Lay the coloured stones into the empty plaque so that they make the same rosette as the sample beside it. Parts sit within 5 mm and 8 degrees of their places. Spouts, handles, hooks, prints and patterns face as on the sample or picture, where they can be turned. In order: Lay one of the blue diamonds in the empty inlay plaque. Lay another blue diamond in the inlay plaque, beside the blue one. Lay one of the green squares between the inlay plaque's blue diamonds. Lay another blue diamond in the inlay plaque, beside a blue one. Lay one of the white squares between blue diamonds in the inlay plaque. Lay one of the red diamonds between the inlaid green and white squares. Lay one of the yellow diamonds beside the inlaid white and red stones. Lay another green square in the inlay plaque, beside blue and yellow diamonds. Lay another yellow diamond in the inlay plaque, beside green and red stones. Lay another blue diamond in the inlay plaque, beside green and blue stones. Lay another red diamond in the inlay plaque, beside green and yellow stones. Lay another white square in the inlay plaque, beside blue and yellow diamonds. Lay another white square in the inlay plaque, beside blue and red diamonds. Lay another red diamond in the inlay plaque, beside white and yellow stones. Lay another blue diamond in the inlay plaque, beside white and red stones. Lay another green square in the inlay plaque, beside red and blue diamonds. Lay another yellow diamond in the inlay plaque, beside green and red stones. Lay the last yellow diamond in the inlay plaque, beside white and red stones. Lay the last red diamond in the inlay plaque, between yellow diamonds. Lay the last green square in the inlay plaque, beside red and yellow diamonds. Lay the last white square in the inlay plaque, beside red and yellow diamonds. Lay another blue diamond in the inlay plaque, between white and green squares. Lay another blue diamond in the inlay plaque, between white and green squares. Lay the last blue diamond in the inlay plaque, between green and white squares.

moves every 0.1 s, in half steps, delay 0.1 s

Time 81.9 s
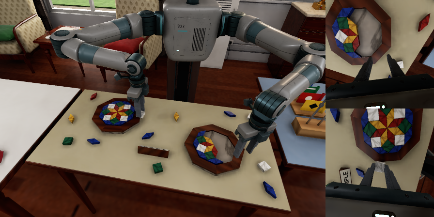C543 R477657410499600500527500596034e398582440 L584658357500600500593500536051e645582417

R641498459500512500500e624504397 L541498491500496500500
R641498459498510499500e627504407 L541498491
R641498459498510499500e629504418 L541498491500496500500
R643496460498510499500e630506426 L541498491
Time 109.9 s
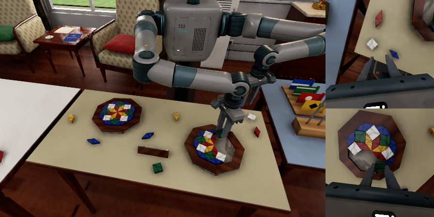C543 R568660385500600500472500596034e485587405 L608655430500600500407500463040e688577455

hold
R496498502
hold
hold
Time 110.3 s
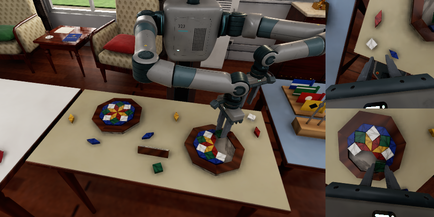C543 R568660385500600500472500596034e485587405 L607655430500600500407500463040e688577455

R498508503
R498518503
R498522503
R496518502
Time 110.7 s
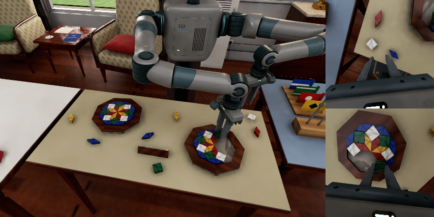C543 R568662385500600500472500596034e485588405 L607655430500600500407500463040e688577455

R494514505
R491510509
R491506509
R493504507499500502510
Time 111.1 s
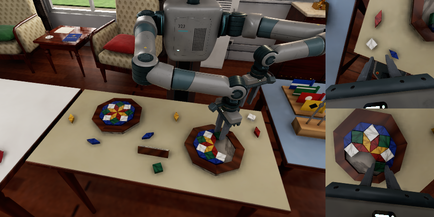C543 R567664386500600500472500596034e484589405 L607655430500600500407500463040e688577455

R495502504499500502507
R498500503
hold
R499496502 L496498502
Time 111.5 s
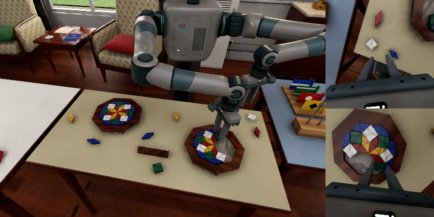C543 R566665386499600500472500596041e484590405 L607655430500600500407500463040e688577455

R496482502 L487498501
R490470503501504498500 L476498500
R474464506500508497500e472474497 L461500499
R451468509498514499500e451478496 L450500498e463492449
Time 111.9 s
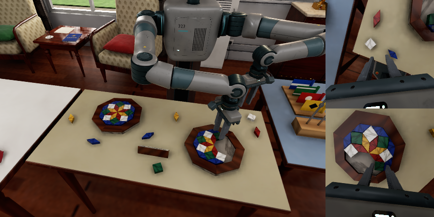C543 R566662386500600500473500596041e484588405 L606655430500600500407500463040e687577453

R421474514500518500500e427478499 L441502497
R395478518500520500500 L436500496
R376486521500522500500 L434502496
R365490523500522500500 L432502495e440496437
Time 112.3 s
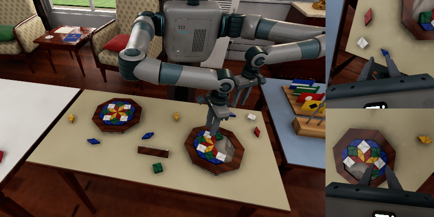C543 R554659388500600499482501598041e473585405 L597656429500600500407500463040e680576444

R358496525502522501500 L434502496
R355498526502520501500 L434504496
R355500526502520501500 L434504496
R355498526502522501500 L434502496
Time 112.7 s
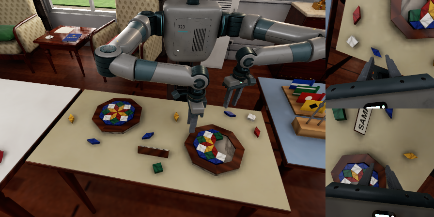C543 R531658391500600499494501600041e451583408 L586657428500600500407500463040e671575435

R355498526502522501500 L434502496
R354498525502522501500 L435502495
R355498526500520500500 L435502495e434500455
R355498526500522500500 L435502495
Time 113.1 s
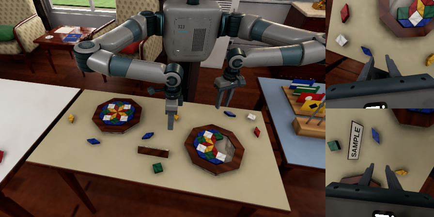C543 R508658395500600500506500600041e429583416 L576657427500600500407500463040e660576426

R355498526500522500500 L434504496
R356498524502522501500 L434504496
R356498524502520501500 L435504495500502500500
R356498524502520501500 L436502493
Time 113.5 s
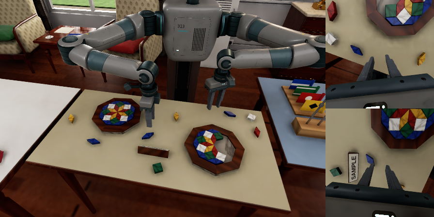C543 R485658398500600499518500598041e409584430 L565658425500600500407500463040e649576419

R355498526502520501500e404496606 L436502496
R356498524500522500500e414494608 L436502496
R356498524499522502500 L436504496
R358498525499522502500 L436504496e433500476
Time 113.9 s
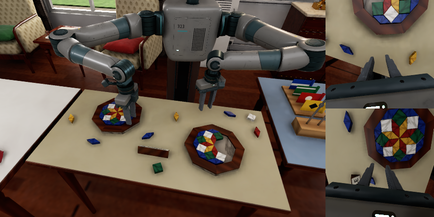C543 R461658401501600500529500596041e393583447 L555659424501600500407501464040e639577414

R358498525500522503500 L436504496
R358498525502522501500 L436502496
R358498525502522501500 L438502494
R358498525500520500500 L438502494
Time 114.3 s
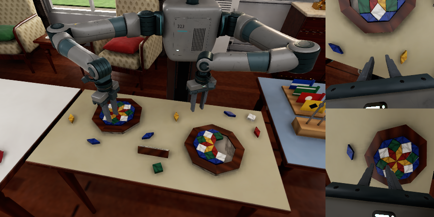C543 R438658405500600500541500591041e381583465 L544659423501600500407501464040e628577410

R358498525499520502500 L438502494
R358496525499520502500 L436502496
R358496525500522503500 L438504497
R358498525500522503500 L438504497
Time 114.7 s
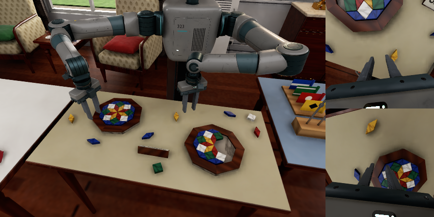C543 R415658408501600500551500586041e375584482 L534660422501600500407501464040e617578407

R361502525499522502500 L439504495
R366508524499522502500 L442502495
R383512521499520502500 L448500497
R404514517499518502500 L458500497
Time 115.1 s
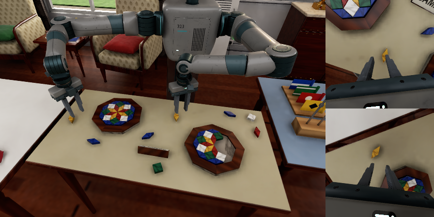C543 R393659412501600500561500579041e372584494 L524661421501600500407501464040e607580406

R439510510 L474500498
hold
R490500503
R498498503502502501500
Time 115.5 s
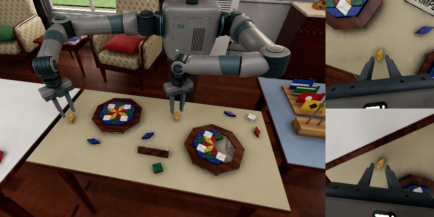C543 R383661413500600500566500575041e371584498 L519661420500600500407501464040e602580406

R500498503
hold
hold
hold
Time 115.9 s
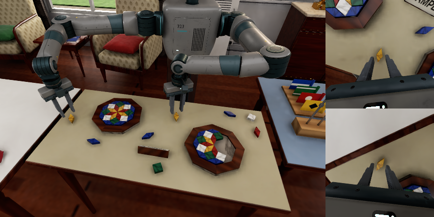C543 R382661413500600500566500575041e371584497 L519661420500600500407500464040e602580406

R503496502
R506496502 L506498502
hold
R506496502
hold
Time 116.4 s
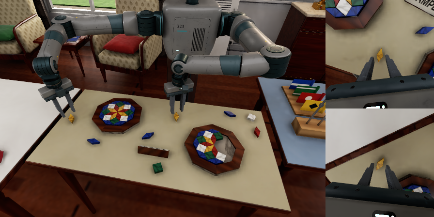C543 R383661413500600500567500575041e371584497 L519661420500600500407500464040e602580406

hold
hold
L502518501
L502536501
L502544501e493524500
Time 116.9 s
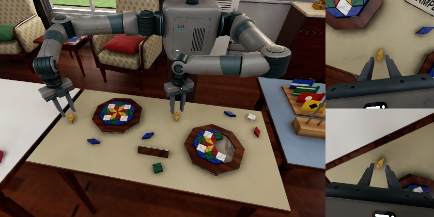C543 R383661413500600500566500575041e371584497 L520661420500600500407500464040e602581406

L502540501
L502528501
L502518504
hold
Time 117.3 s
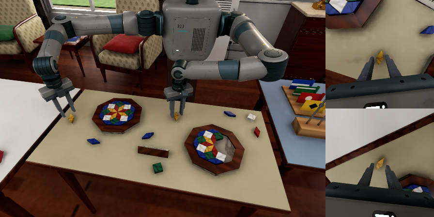C543 R383661413500600500566500575041e371584497 L520668420500600500407500464040e602584406

hold
L502500501
L502500501500500500460
hold
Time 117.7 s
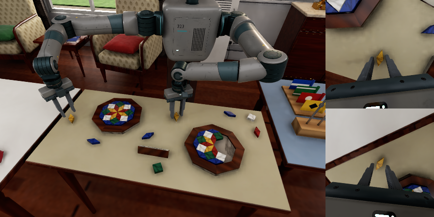C543 R383661413500600500566500575041e371584497 L520669420500600500407500464040e602585406

hold
hold
L502494501
L503474500499502502500
L507452497499508502500
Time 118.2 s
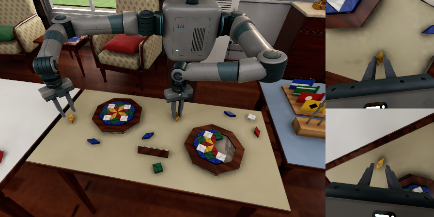C543 R383661413500600500566500575041e371584497 L520669420500600500407500464023e602585406

L519442487500518500500
L534446473500528500500
L554458453500536500500
L570468437500542500500
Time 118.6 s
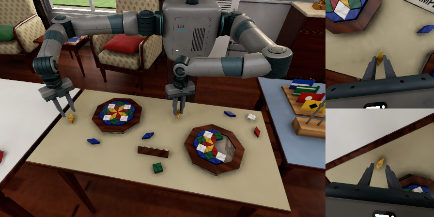C543 R383661413500600500566500575041e371584497 L522662418500600500404500471023e605580406

L586476422500544500500
L594480415500546500500
L599486411498546499500
L602492411498546499500
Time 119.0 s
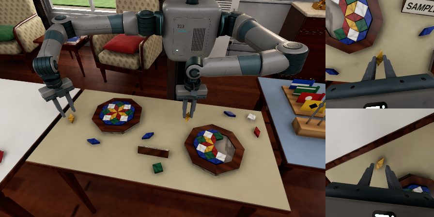C543 R383661413500600500566500575041e371584497 L534658407500600500400500495023e618578408

L603496409498544499500
L603498409500544500500
L599502411500546500500e565500523
L597508414499546502500
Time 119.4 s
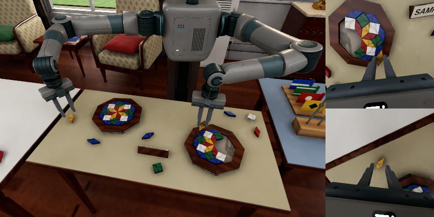C543 R383661413500600500566500575041e371584497 L550657392500600500402500519023e632578411

L584512425497544500500
L569516439497538500500
L545512461498528499500
hold
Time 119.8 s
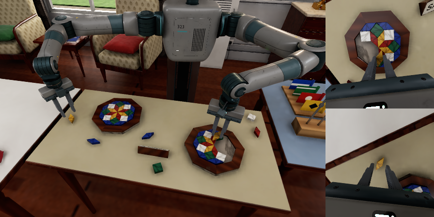C543 R383661413500600500566500575041e371585497 L564659380500600500409500542023e641579415

hold
hold
hold
hold
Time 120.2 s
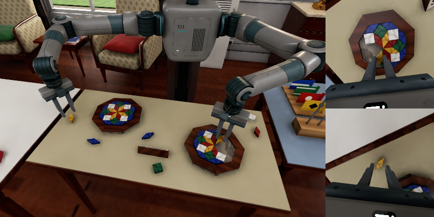C543 R383661413500600500566500575041e371585497 L567660377500600500413500549023e642579415

R502512501499504502500 L502510501
R500526503497508500500 L502518501
R500534503500510500500 L500524503
R500532503500508500500 L500520503
R500528503500506500500 L499514504
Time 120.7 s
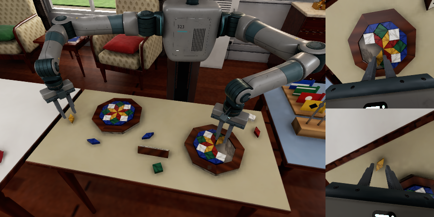C543 R383664413500600500569500573041e371585498 L567662377500600500413500548023e642581415

R500522503e499498494 L496510505
R502516504e499498494 L496506505
R502508501500502500500e500496493 L496504505
R502504501
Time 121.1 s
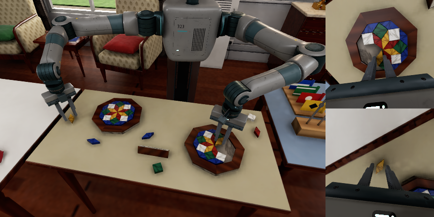C543 R383669414500600500571500571041e371585497 L566664377500600500413500549023e641582415

hold
hold
R503498502500500500460 L503498502500500500510
L503498502500500500507
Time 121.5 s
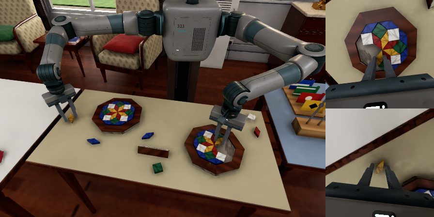C543 R383669414500600500571500570041e372585497 L566665377500600500413500548023e641582415

hold
hold
R502494501 L502496501
R504474501 L502484501
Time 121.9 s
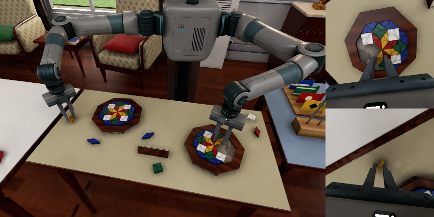C543 R383669414500600500571500570023e372585497 L566665378500600500413500549030e641582415

R510452500 L503470502
R527440497499498502500 L508466506
R547442490500496500500 L514468508499500502510
R577454482500494500500 L523476509
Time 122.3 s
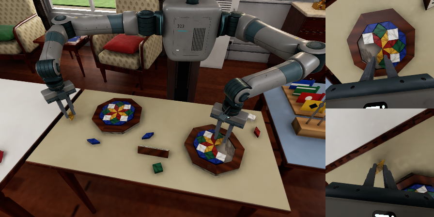C543 R385663413500600500571500571023e371584497 L566661378500600500413500549030e642580415

R602466475500494500500 L531480512
R624474469500494500500 L537486514500502500500
R635480467500494500500e518494421 L540492517e519498511
R642486465500494500500e524490409 L540496517e530496517
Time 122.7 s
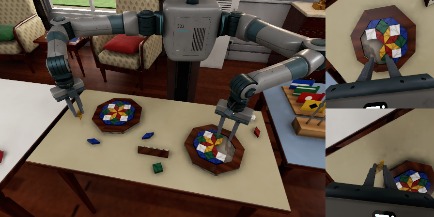C543 R401658409500600500568500573023e373584491 L571658379500600499413500549040e646578417

R645490464500494500500 L540498517e530498517
R645494464500494500500 L543498516
R646496465500494497500 L543498516500502500500
R646498465500494497500 L543498516
